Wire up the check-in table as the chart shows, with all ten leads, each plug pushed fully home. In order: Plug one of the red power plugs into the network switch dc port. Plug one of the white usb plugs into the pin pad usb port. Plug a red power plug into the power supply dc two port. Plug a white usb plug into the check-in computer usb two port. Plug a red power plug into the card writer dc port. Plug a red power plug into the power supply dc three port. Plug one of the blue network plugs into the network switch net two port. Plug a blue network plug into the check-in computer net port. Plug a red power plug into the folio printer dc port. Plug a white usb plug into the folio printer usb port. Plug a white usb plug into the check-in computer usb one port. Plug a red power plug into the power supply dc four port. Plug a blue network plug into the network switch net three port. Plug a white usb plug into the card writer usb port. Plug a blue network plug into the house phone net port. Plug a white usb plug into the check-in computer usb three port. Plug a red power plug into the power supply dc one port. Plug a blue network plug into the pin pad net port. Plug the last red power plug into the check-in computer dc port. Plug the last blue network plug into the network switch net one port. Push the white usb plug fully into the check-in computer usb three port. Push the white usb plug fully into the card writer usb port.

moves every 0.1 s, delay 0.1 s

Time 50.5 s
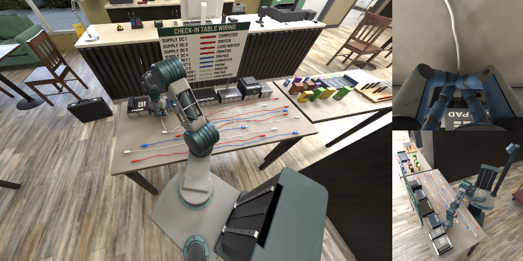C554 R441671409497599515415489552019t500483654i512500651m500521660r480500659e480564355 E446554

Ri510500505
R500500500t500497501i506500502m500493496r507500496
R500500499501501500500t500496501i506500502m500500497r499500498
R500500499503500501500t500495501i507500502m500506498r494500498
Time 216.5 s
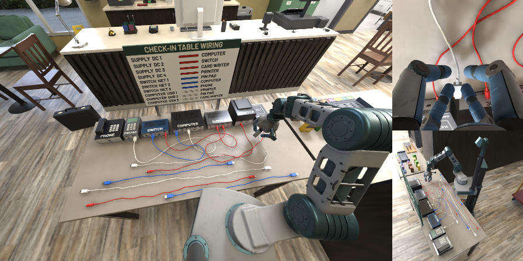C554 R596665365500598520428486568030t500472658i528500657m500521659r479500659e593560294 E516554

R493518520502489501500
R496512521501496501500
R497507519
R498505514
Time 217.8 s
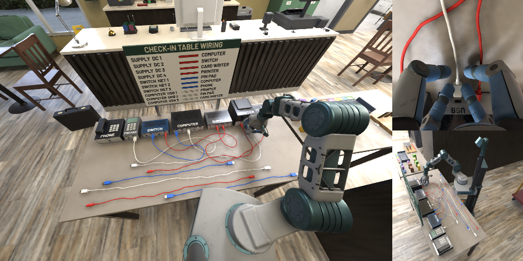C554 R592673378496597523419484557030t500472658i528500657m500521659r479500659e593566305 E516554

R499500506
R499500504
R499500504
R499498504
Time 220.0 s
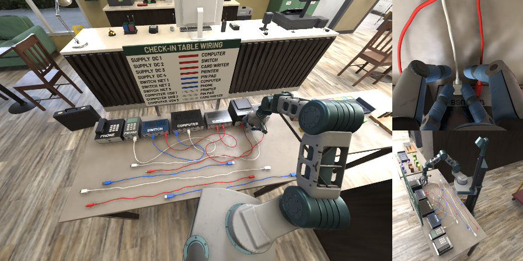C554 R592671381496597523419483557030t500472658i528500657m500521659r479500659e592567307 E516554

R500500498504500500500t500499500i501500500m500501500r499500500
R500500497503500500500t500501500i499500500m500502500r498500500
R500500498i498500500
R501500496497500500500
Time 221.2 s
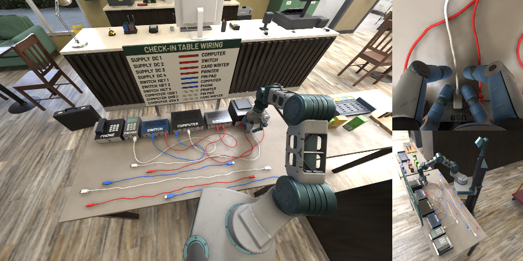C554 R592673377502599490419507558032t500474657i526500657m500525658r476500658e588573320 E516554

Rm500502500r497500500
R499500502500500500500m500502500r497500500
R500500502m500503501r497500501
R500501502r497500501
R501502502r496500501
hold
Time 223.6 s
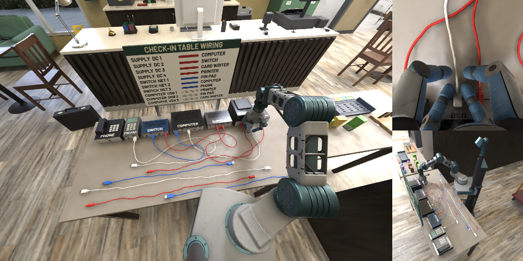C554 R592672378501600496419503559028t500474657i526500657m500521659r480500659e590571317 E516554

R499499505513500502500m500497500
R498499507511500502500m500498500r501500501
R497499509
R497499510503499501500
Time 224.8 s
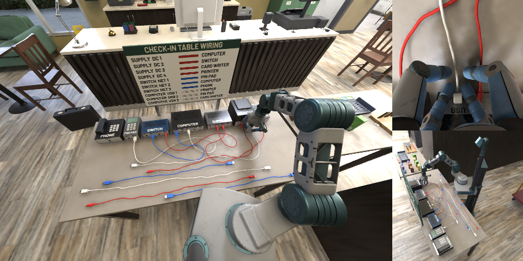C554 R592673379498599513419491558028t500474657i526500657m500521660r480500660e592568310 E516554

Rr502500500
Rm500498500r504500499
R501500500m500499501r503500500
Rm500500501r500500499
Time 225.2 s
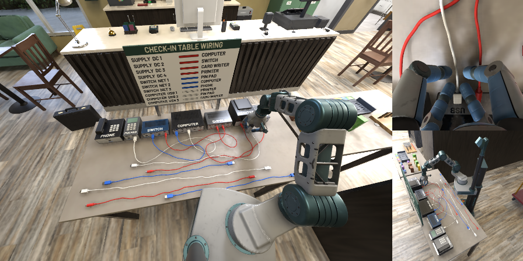C554 R592673378498599514419490558026t500474657i526500657m500518660r483500660e592568310 E516554

R501500499t500499500i501500500m500502500r497500500
R500500499t500496500i504500500m500504499r494500500
Rt500495500i505500500m500506499r493500500
Rt500499500i501500500
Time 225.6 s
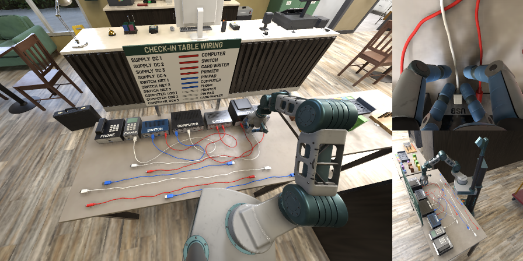C554 R592673378498599514419490558034t500470658i530500657m500522659r477500660e592568309 E516554

Rt500502500i499500500
Rm500506500r495500500
Rt500501500m500506499r494500499
R500500499m500504499r496500498
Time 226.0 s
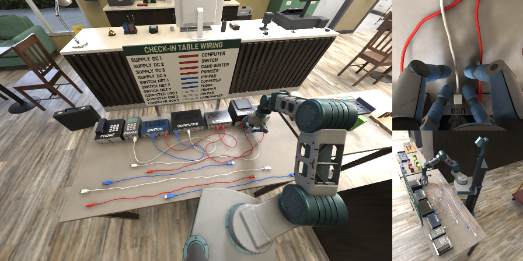C554 R592673378498599513419490558037t500472657i528500657m500527659r472500660e592568309 E516554

R500499498m500501499r499500498
R500498497
R501496496r501500499
R501491493
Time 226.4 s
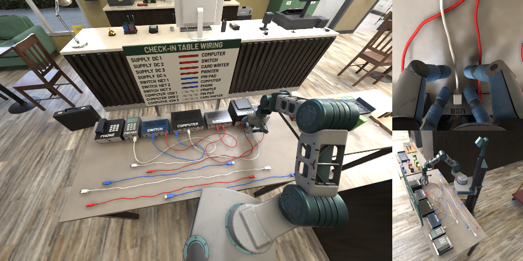C554 R592671377498599514419490558038t500472657i528500657m500528658r471500658e592567308 E516554

R498486490
R487486484
R474489479500499500500
R462492475499495500500
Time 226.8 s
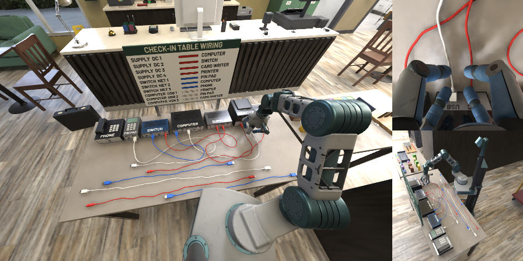C554 R585666369498599514419490557038t500472657i528500657m500528658r472500657e590562301 E516554

R454495473499491500500
R448497474498487500500e482493485
R445498476498485500500
R443499478498484500500
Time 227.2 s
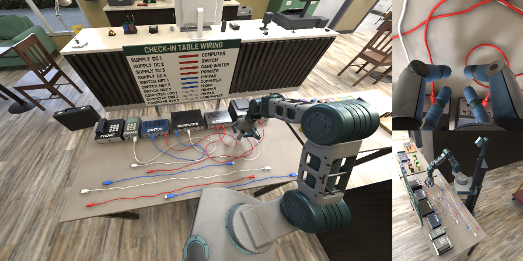C554 R566665360496599512410492543038t500472657i528500657m500528658r472500657e582558295 E516554

R441500480498484500500
R441500481498484499500
R441500482498484499500
R441499482499484500500
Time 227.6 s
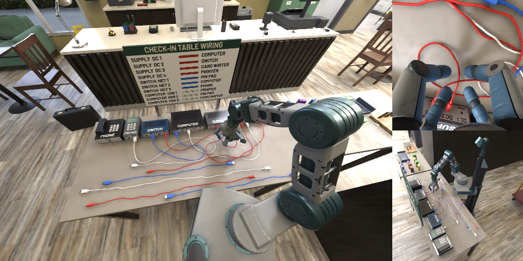C554 R540665352495600509402494521038t500472657i528500657m500528658r472500657e571557295 E516554

R441500482499484500500
R441500482498484499500
R441500482498484499500e470508506
R441500483499484499500
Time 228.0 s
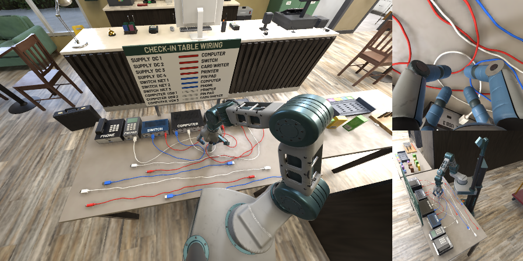C554 R512665343495600505400495495038t500472657i528500657m500528658r472500657e559559297 E516554

R441499482499484499500
R440500482499484499500
R440501482499484499500
R441500482499484500500
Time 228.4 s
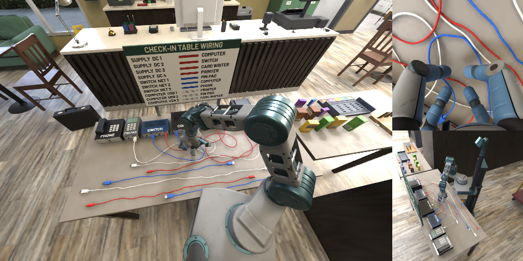C554 R487665335496600502404497471038t500472657i528500657m500528658r472500657e544562300 E516554

R441499483499484500500
R440500483500484499500
R440500482500484499500
R440500482500484499500e456521501
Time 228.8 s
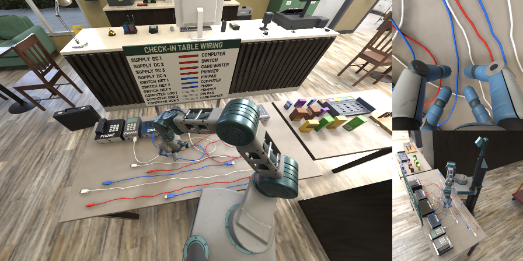C554 R461665328498600501414498450038t500472657i528500657m500528658r472500657e526568303 E516554

R440500483500485499500e455521501
R442500483500485499500e453520500
R445500483500486500500
R453500486500488500500
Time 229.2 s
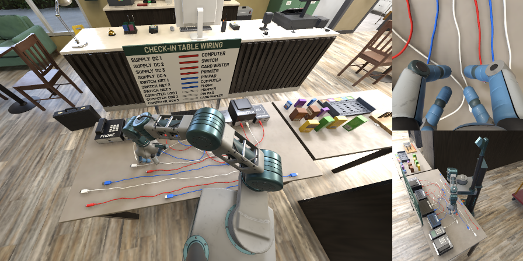C554 R440665321500600500425500434038t500472657i528500657m500528658r472500657e506576303 E516554

R461500488500489500500
R469500491501492500500
R478500494501494500500
R489500497
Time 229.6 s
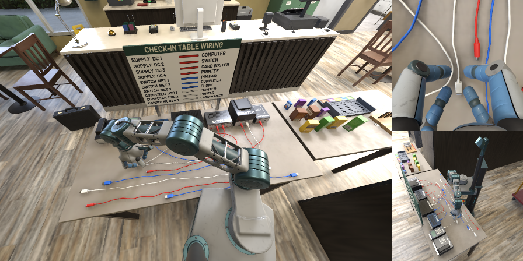C554 R426665318501600500434501425038t500472657i528500657m500528658r472500657e494581302 E516554

R496500499
hold
hold
R497509500500500501500
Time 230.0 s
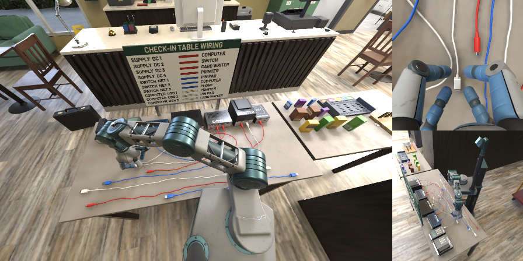C554 R425665317500600500434500425038t500472657i528500657m500528658r472500657e493582301 E516554

R495519500
R495522500500500501500
R495518500500500502500
R498514500
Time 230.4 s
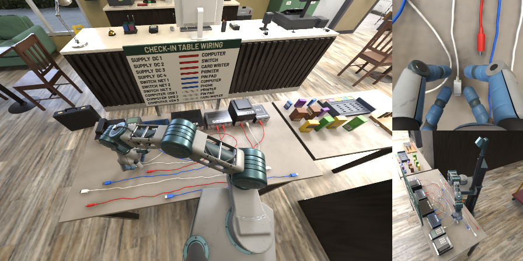C554 R423673317499600500434499424038t500472657i528500657m500528658r472500657e491585302 E516554

R500511500
hold
hold
hold
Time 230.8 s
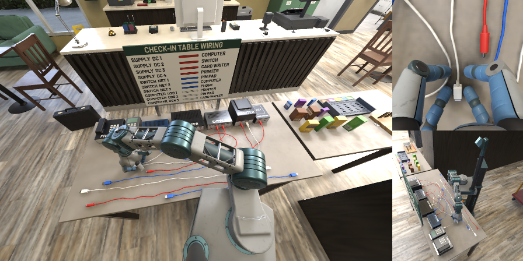C554 R423675317498600500434499425038t500472657i528500657m500528658r472500657e490587302 E516554

R500500500
Rm500494501r506500501
hold
Rm500494500r506500501
Rm500493499r507500499
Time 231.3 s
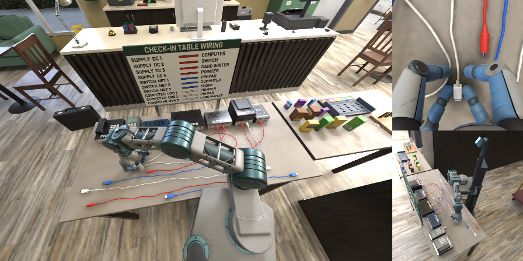C554 R422675317498600500434499425033t500472657i528500657m500523659r477500659e490587302 E516554

Rm500491498r508500499
Rm500491498r509500498
Rm500490497r509500498
Rm500488495r512500496
Rm500487494r513500494
hold
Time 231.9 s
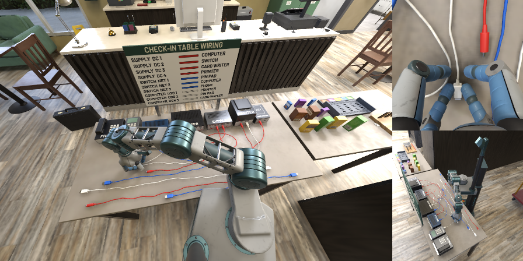C554 R422675317498600500434499425030t500472657i528500657m500521659r479500660e490587302 E516554

hold
hold
R500496500
R501491500
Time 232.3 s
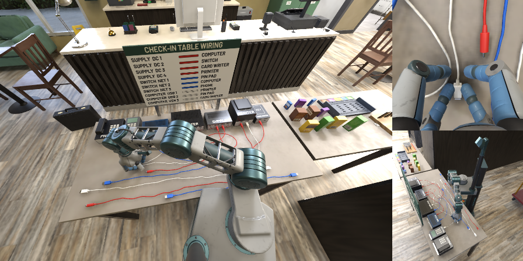C554 R423674317498600500434499425030t500472657i528500657m500521659r479500659e490586302 E516554

R501485500500501500500
R501481501500503500500
R502476501500507500500
R505472501500511500500
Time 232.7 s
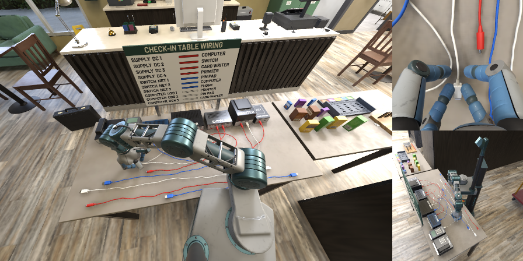C554 R423666318498600500429499430030t500472657i528500657m500521659r479500659e492582302 E516554

R508467503500514500500e511488500
R511464504500516500500
R518464508499519499500
R526466512499521499500
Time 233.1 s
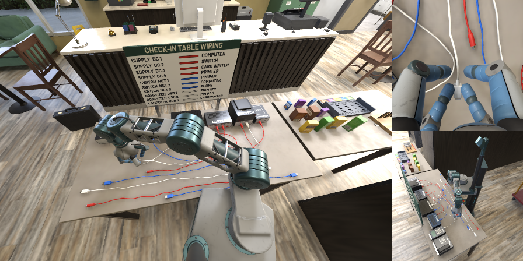C554 R428653319498600501416499446030t500472657i528500657m500521659r479500659e498576302 E516554

R538476519500523500500
R547487523500524500500
R552497526500526500500
R553503528499527499500
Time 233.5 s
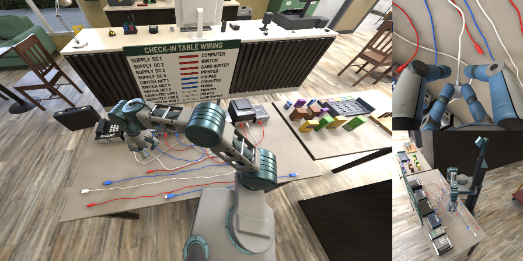C554 R449647330498600502401498485030t500472657i528500657m500521659r479500659e515568304 E516554

R554508528499527499500
R553512527500527499500
R549519526500527500500
R546526525500526500500e526503506
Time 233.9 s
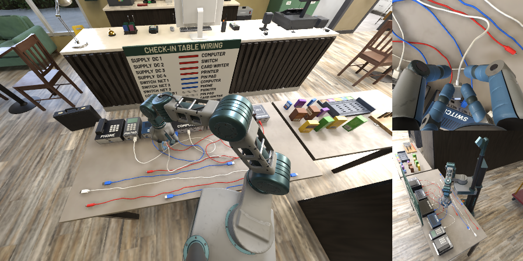C554 R468652340499600502402499520030t500472657i528500657m500521659r479500659e529565306 E516554

R540530522500524500500e520507507
R533531519500522500500
R524528518500520500500
R516524520500517499500
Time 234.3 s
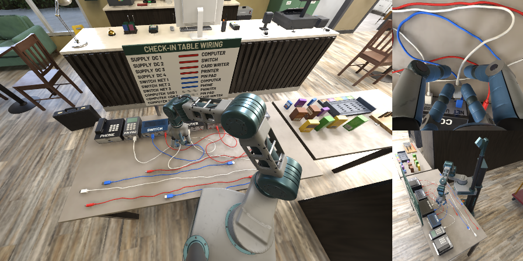C554 R484665350500600502416499554030t500472657i528500657m500521659r479500659e536567309 E516554

R506517522500510500500
R499511522500504500500
R497507519
R497504514
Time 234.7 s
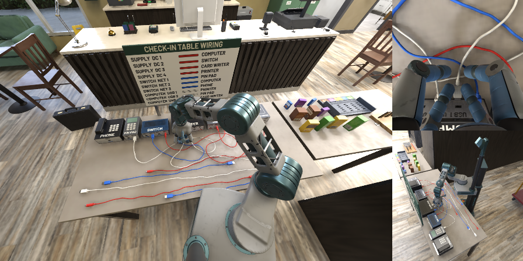C554 R484669358500600501419499559030t500472657i528500657m500521659r479500659e533572315 E516554

R499502507
hold
R500500501
hold
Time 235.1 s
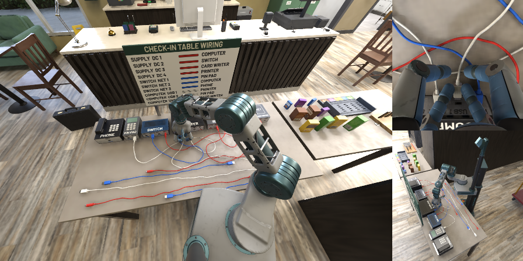C554 R484670360500600502419499559030t500472657i528500657m500521659r479500659e533572316 E516554

hold
R499499503500499500500
R499499506
R499500506
